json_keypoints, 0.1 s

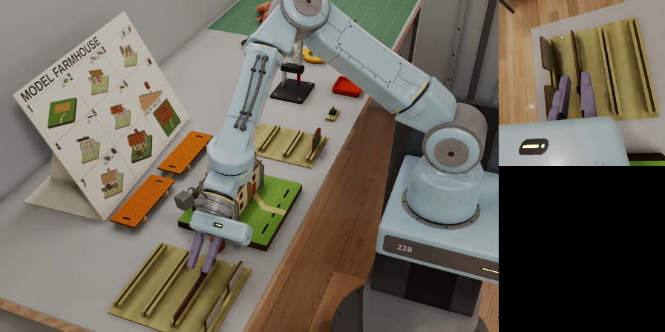R 517 -365 59, 79 -1 -62, -1 -100 0, 17. Base. Camera 1222 25 838, -75 -31 -58, -38 93 0
{"arm": {"points": [422.3, -363.7, 132.8, 517.0, -346.7, 58.7, 516.5, -383.7, 58.8]}, "base": [0.0, 0.0, 0.000]}

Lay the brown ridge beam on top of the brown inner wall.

{"arm": {"points": [424.2, -362.9, 129.8, 518.8, -345.9, 55.7, 518.3, -382.9, 55.8]}}
